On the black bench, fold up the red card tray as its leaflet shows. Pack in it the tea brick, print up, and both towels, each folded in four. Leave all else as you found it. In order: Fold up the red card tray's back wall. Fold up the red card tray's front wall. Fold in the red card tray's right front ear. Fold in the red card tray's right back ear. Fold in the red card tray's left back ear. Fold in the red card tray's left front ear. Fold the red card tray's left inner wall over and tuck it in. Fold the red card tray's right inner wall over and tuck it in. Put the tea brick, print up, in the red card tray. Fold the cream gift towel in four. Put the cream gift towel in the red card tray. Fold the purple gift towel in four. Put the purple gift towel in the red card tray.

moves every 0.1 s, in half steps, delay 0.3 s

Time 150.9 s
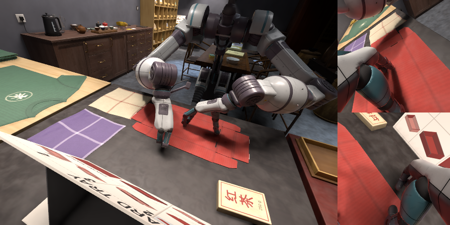C534 R507607365500598517500517402027t524525633i525590635m509555593e473580486 L550606385499600501594501465119t522513652i530372654m506370654e679563408

L500532500
hold
Lt500499500
L500532500m500498502
hold
Lm500497502
Lt500498500
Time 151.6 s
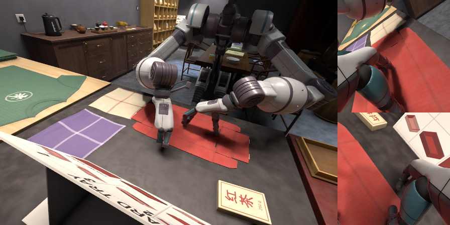C534 R507607365499598517500517402027t524525633i525590635m509555593e473580486 L550606385498600501594503466119t522515651i530372654m506370654e679564408

Lt500499500
Lt499501499
R498506498 Lt499504498m499496502
R498508498 Lt499504498
R498510498
R496508496 Lt500503499
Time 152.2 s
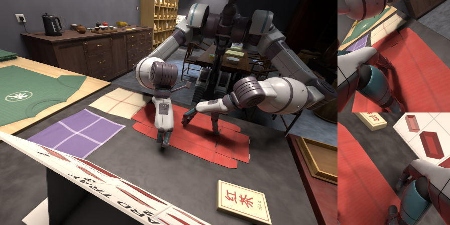C534 R507607365499598517500517402027t524525633i525590635m509555593e472580486 L550606385497600501594503466119t521514650i530372654m506371654e679564408

R496508496 Lt500503499
R496508496
Lm499495500
R498508498
R498508498
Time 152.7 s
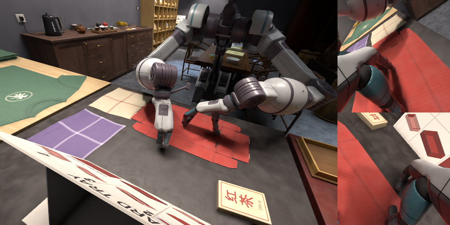C534 R507608365499598517500517402027t524525633i525590635m509555593e473580486 L550606385496600502594504466119t521518649i530372654m506371655e680564409

R498508498 Lt501501500m499495501
R498508496
Lm499494501
Lt501500500
hold
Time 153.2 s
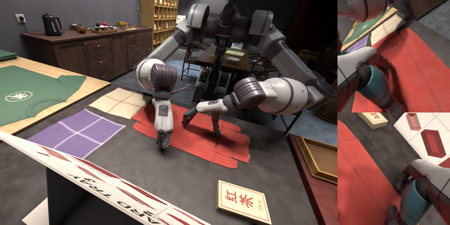C534 R507609365499598517500517402027t524525633i525590635m509555593e473580486 L550606385496600502594504466119t521518649i530372654m506370654e679564409

hold
Ri500501501
hold
R496506496
R494510494 L498532500m499494501
R498504496
R496504498
Ri499502500
hold
Lm499493500
